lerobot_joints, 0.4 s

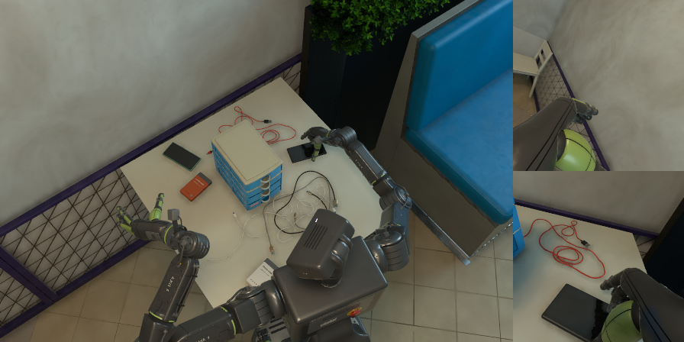R joints 45 35 -29 76 -126 62 -157, 630 -243 32, 3 38 -92, 100 -2 2, 65, tips 15 -8 124, 15 101 125, 7 43 74, -10 40 66, -21 39 60. L joints 29 111 22 129 69 -91 147, 372 417 515, 95 -5 -31, -4 -100 4, 96, tips 15 12 123, 21 -106 124, 4 -106 125, -13 -107 122, -28 -104 102. Torso joints 312. Base. Camera -368 342 1812, 47 -17 -86, -38 -93 -2
{"right_j1.pos": 44.6, "right_j2.pos": 34.7, "right_j3.pos": -29.4, "right_j4.pos": 76.1, "right_j5.pos": -126.2, "right_j6.pos": 62.4, "right_j7.pos": -156.9, "right_grip.pos": 67, "right_thumb_x.pos": 15.1, "right_thumb_y.pos": -7.6, "right_thumb_z.pos": 124.1, "right_index_x.pos": 14.9, "right_index_y.pos": 101.0, "right_index_z.pos": 125.2, "right_middle_x.pos": 6.5, "right_middle_y.pos": 43.4, "right_middle_z.pos": 74.2, "right_ring_x.pos": -9.5, "right_ring_y.pos": 39.9, "right_ring_z.pos": 65.8, "right_little_x.pos": -21.3, "right_little_y.pos": 39.2, "right_little_z.pos": 59.7, "left_j1.pos": 29.4, "left_j2.pos": 111.4, "left_j3.pos": 22.4, "left_j4.pos": 128.8, "left_j5.pos": 68.8, "left_j6.pos": -91.2, "left_j7.pos": 147.1, "left_grip.pos": 100, "left_thumb_x.pos": 15.0, "left_thumb_y.pos": 12.0, "left_thumb_z.pos": 123.1, "left_index_x.pos": 21.1, "left_index_y.pos": -105.6, "left_index_z.pos": 124.2, "left_middle_x.pos": 4.0, "left_middle_y.pos": -106.2, "left_middle_z.pos": 125.3, "left_ring_x.pos": -12.6, "left_ring_y.pos": -106.9, "left_ring_z.pos": 121.5, "left_little_x.pos": -28.2, "left_little_y.pos": -104.4, "left_little_z.pos": 102.2, "t1.pos": 311.6, "forward.pos": 0.0, "left.pos": 0.0, "turn_left.pos": 0.0}

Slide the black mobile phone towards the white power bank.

{"right_j1.pos": 42.6, "right_j2.pos": 34.4, "right_j3.pos": -28.7, "right_j4.pos": 76.5, "right_j5.pos": -127.4, "right_j6.pos": 60.1, "right_j7.pos": -153.9, "right_grip.pos": 66, "right_thumb_x.pos": 15.1, "right_thumb_y.pos": -6.6, "right_thumb_z.pos": 124.1, "right_index_x.pos": 15.0, "right_index_y.pos": 100.6, "right_index_z.pos": 125.3, "right_middle_x.pos": 6.5, "right_middle_y.pos": 43.4, "right_middle_z.pos": 74.4, "right_ring_x.pos": -9.5, "right_ring_y.pos": 40.0, "right_ring_z.pos": 65.3, "right_little_x.pos": -21.0, "right_little_y.pos": 39.3, "right_little_z.pos": 59.5, "left_j1.pos": 29.4, "left_j2.pos": 111.4, "left_j3.pos": 22.4, "left_j4.pos": 128.8, "left_j5.pos": 68.8, "left_j6.pos": -91.2, "left_j7.pos": 147.1, "left_grip.pos": 100, "left_thumb_x.pos": 15.0, "left_thumb_y.pos": 12.0, "left_thumb_z.pos": 123.1, "left_index_x.pos": 21.1, "left_index_y.pos": -105.6, "left_index_z.pos": 124.2, "left_middle_x.pos": 4.0, "left_middle_y.pos": -106.2, "left_middle_z.pos": 125.3, "left_ring_x.pos": -12.6, "left_ring_y.pos": -106.9, "left_ring_z.pos": 121.5, "left_little_x.pos": -28.2, "left_little_y.pos": -104.4, "left_little_z.pos": 102.2, "t1.pos": 311.6, "forward.pos": 0.0, "left.pos": 0.0, "turn_left.pos": 0.0}
